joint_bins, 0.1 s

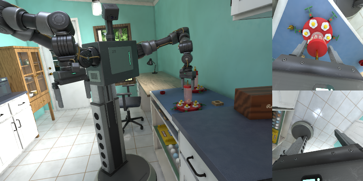R joints -3 119 8 135 -71 23 142, 316 -471 310, 0 0 -100, 0 -100 0, 110. L joints 112 42 -124 118 -66 5 -124, 462 306 179, 0 0 -100, -96 29 0, 72. Torso joints 776. Base. Camera 893 -768 481, -63 73 -25, 77 63 -10

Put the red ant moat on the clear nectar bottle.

129 128 128 128 128 128 128 255 133 129 130 130 125 133 129 168 128 128 128 128
